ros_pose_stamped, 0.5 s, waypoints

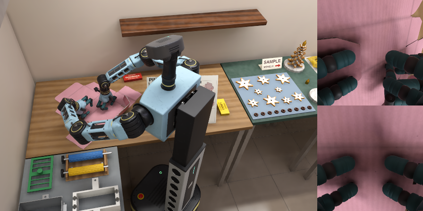R 509 -10 -5, 0 0 -100, 4 -100 0, 30, tips 18 -23 109, 19 23 109, -19 23 109, -19 -23 109. L 570 83 25, 3 -70 -71, 3 -71 70, 30, tips 19 23 109, 19 -23 109, -19 -23 109, -19 23 109. Base. Camera -461 806 1351, 39 -56 -73, -80 -60 3
right_pose: {position: {x: 0.5086, y: -0.0097, z: -0.0046}, orientation: {x: -1.000, y: -0.021, z: -0.002, w: 0.001}}
right_gripper: {position: 0.0297}
right_thumb: {thumb_x: 0.0184, thumb_y: -0.0231, thumb_z: 0.1088}
right_index: {index_x: 0.0186, index_y: 0.0228, index_z: 0.1087}
right_middle: {middle_x: -0.0186, middle_y: 0.0225, middle_z: 0.1086}
right_ring: {ring_x: -0.0186, ring_y: -0.0229, ring_z: 0.1086}
left_pose: {position: {x: 0.5704, y: 0.0831, z: 0.0246}, orientation: {x: 0.925, y: 0.017, z: 0.007, w: 0.380}}
left_gripper: {position: 0.0303}
left_thumb: {thumb_x: 0.0186, thumb_y: 0.0234, thumb_z: 0.1090}
left_index: {index_x: 0.0186, index_y: -0.0230, index_z: 0.1091}
left_middle: {middle_x: -0.0186, middle_y: -0.0230, middle_z: 0.1091}
left_ring: {ring_x: -0.0186, ring_y: 0.0234, ring_z: 0.1088}
base: {forward: 0.0000, left: 0.0000, turn_left: 0.000}

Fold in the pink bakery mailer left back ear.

right_pose: {position: {x: 0.5075, y: -0.0101, z: -0.0151}, orientation: {x: -1.000, y: -0.021, z: -0.001, w: -0.002}}
right_gripper: {position: 0.0362}
right_thumb: {thumb_x: 0.0187, thumb_y: -0.0265, thumb_z: 0.1111}
right_index: {index_x: 0.0186, index_y: 0.0258, index_z: 0.1107}
right_middle: {middle_x: -0.0186, middle_y: 0.0275, middle_z: 0.1126}
right_ring: {ring_x: -0.0186, ring_y: -0.0269, ring_z: 0.1126}
left_pose: {position: {x: 0.5725, y: 0.0856, z: 0.0270}, orientation: {x: 0.925, y: 0.018, z: 0.007, w: 0.380}}
left_gripper: {position: 0.0307}
left_index: {index_x: 0.0186, index_y: -0.0227, index_z: 0.1086}
left_middle: {middle_x: -0.0186, middle_y: -0.0235, middle_z: 0.1094}
left_ring: {ring_x: -0.0186, ring_y: 0.0234, ring_z: 0.1086}
